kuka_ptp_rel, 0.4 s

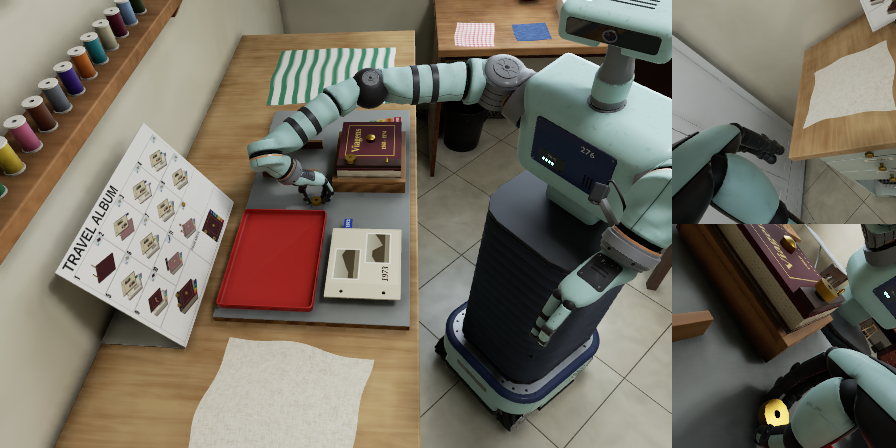R joints 92 57 -99 44 -103 140 -24, 524 -379 934, 0 0 -100, -90 43 0, 23, tips 13 20 105, 21 54 106, 6 56 105. L joints 105 84 -57 108 123 -109 85, 497 260 1205, 0 0 -100, -100 0 0, 81, tips 13 10 103, 18 -89 104, 3 -90 105. Torso joints 223. Base. Camera 903 391 1798, -32 -58 -75, -82 56 -8

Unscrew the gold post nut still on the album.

R: PTP_REL {A1 4.37, A2 2.11, A3 -1.69, A4 1.02, A5 -0.40, A6 4.72, A7 0.31}
R: GRIP(39.0)
R: SET_thumb({thumb_x -0.1, thumb_y -5.6, thumb_z -0.2})
R: SET_index({index_x -1.0, index_y 9.9, index_z -0.9})
R: SET_middle({middle_x 0.0, middle_y 7.6, middle_z 0.2})
L: PTP_REL {A1 0.01, A2 0.06, A3 0.01, A4 0.07, A5 0.03, A6 0.00, A7 0.02}
